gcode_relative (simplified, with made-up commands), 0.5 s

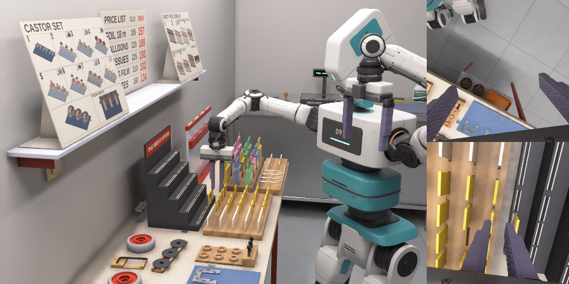R 449 -364 101, 0 0 -100, 78 -63 0, 22. L 330 300 444, 0 0 -100, 0 100 0, 128. Base. Camera 1277 1258 807, -43 -86 -27, -89 45 -1

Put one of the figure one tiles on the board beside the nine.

T1 G91 G1 X-69.2 Y95.1 Z0.0
